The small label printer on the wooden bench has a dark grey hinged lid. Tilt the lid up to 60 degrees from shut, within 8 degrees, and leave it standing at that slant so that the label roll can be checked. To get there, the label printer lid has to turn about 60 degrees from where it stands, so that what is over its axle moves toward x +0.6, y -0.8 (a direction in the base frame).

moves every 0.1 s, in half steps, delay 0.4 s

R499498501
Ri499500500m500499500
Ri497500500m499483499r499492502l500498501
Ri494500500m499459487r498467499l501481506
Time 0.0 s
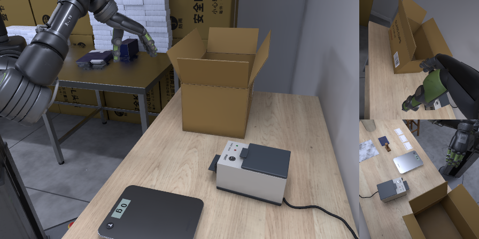C530 R465554442500600500588500547084t516498613i525600610m507602614r489602610l471598591e420552369

Ri494500499m499451466r499446480l502457498
Ri495500499m500467462r500454457l503449477
Rm500486472r501476456l503465464
Rm501497488r501497471l501487469
Rm501498494r500501489l500499486
Rm501499496l501500496
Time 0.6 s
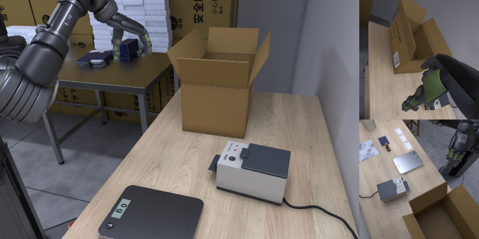C530 R465554442500600500589500547064t516498613i519600609m505556594r487558603l472567595e420552369

R501500501t500502500i499496501m500500497l500500497
R519506488500504497500t500508500i500488496r500500499
R543514474500510497500t500511496i502482488
R565522459501516496500t500511492i502486488m500500499
R579528450501518493500t502512487i501497494
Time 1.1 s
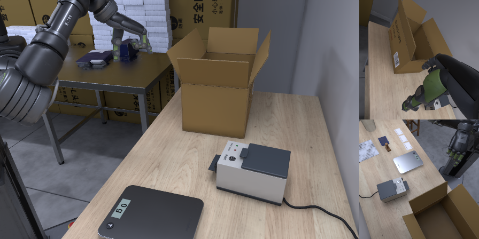C530 R465554442500600500588500547060t516498613i517600609m507549572r488546564l474543560e420552369

R584530447501518493500t502511488i500500499
R583530448501518493500t500506500i501496498m500500499r500500499
R583532448500520492500t499497502i500499498m500501500r501500500
R583536448500520492500t500501496i500499499
R583538448501520493500t501501494m500500501r500500501
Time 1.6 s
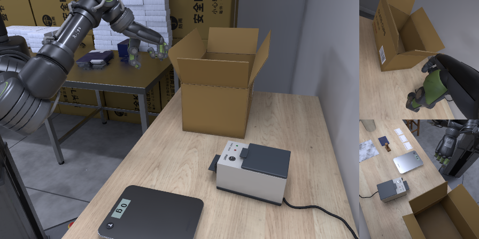C530 R480559432504600501593496536036t517514604i519582599m506550571r488546564l474544558e419557367

R583540448501520493500
R581542453500518492500t500500501i500497500
R580546454500518492500t501508499i501491498m500500498r500500498l501500499
R579550456500520492500t500501500i500499500m500500499r500500499l501500500
R577554457500520492500t501501498i500503500
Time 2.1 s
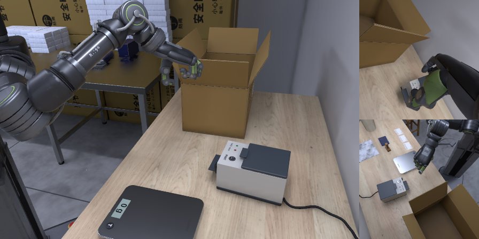C530 R500567419509600501597491521031t518518600i519581597m506550571r488546564l474544558e418559367

R575560460501520490500t500498499m500500501r500500501l500500501
R571566464502520491500t500499499
R565574470501518493500
R557578476500518492500
R543570485500514492500
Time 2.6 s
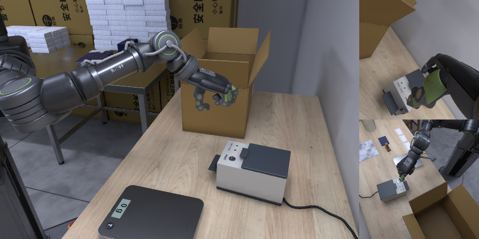C530 R524582405515599499599485502027t519521598i519579597m506550570r488546563l475544558e422556370

R528554493500510494500
R511530500
hold
R497498503501500499500
hold
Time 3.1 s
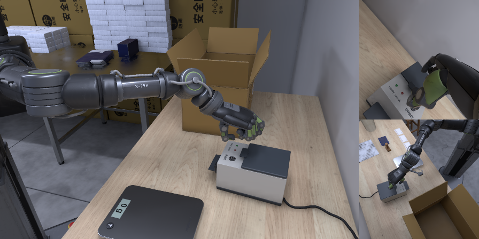C530 R539602398520598497597480487029t519520598i519581597m506550571r488546564l474544558e430553377

R499500499
R500510494
R504524490
R507524493
R508514494501500499500
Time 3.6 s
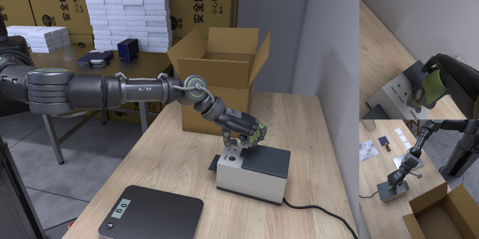C530 R540604398521598497597479486029t519520598i519581597m506550571r488546564l474544558e431553379

R508504497
R508500497
R507498498
R503498500
hold
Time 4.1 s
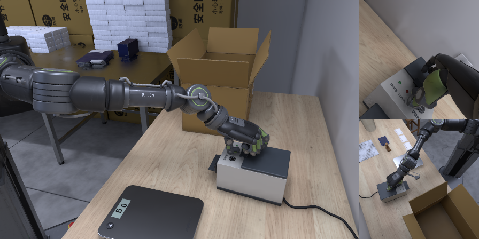C530 R542609395521598498597479486029t519520598i519581597m506550571r488546564l474544558e433554380

Rt500500499
hold
R500490500499500499500
R501480499498500496500
R504468498498500490500t499501499
R507456498498500487500
R514446494497500486500
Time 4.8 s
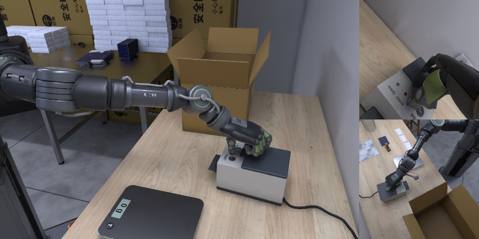C530 R543609395521598498597479486030t519520598i519581597m506550571r488546564l474544558e434554382

R521440489496500483500
R530438485496500480500
R537440483498500479500t499501499e507502507
R542448481496500480500e513500515
R540458483498500482500
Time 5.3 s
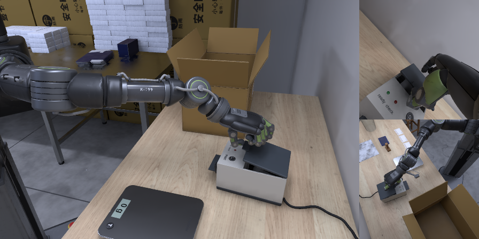C530 R545600395529596496595471486030t519519598i519581597m506550571r488546564l474544558e433553380

R532464489498500485500t499500500
R518474492497500489500
R508484497498500493500
Rt500499500
hold
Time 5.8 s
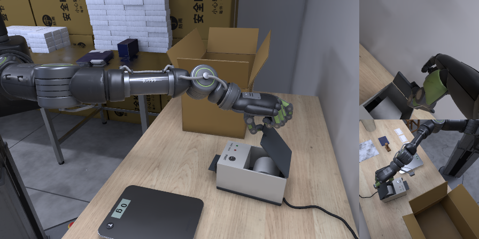C530 R555586390544589494589455487028t518521597i519581597m506550571r488546564l474544558e434552383

hold
R496498502t501499500
hold
R487492502t500494505i499505504
R469480504t498490511i497510510
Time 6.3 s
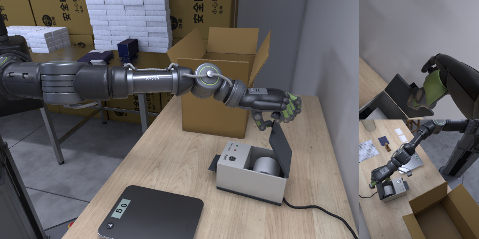C530 R558583389549587493586450488029t518521597i519581597m506550571r488546564l474544558e436551385

R447468508t498486515i498513513
R424454512t499483512i499512508
R417448513
R424452512i500504499
R445466509t500497500
R473484505
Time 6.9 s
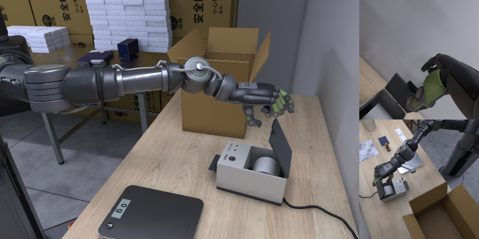C530 R551578390549587493586450488047t516509610i517594609m506550571r488546564l474544558e431552379

hold
hold
hold
R497498503
hold
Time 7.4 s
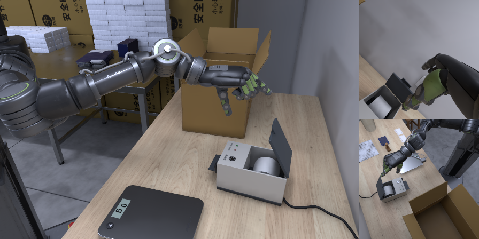C530 R537569392549587493586450488060t516499614i517600609m506550571r488546564l474544558e421558369

hold
hold
hold
hold
hold
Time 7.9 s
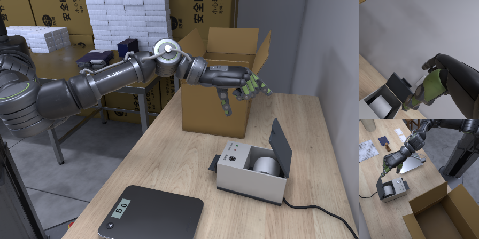C530 R537570392549587493586450488060t516498614i517600609m506550571r488546564l474544558e421558369

hold
R499498501
hold
hold
hold
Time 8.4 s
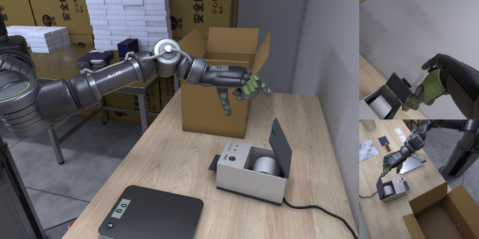C530 R537570392549587493586450488060t516498614i517600609m506550571r488546564l474544558e421558369

done
